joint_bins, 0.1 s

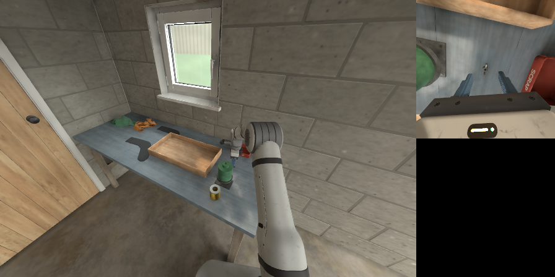R joints -8 49 78 0 50 -79, 708 87 61, 3 1 -100, 100 -7 3, 58. Torso joints 459. Base. Camera 11 162 727, 81 11 -58, 14 -99 0

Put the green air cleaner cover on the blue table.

128 118 133 130 128 148 228 128 128 128 128
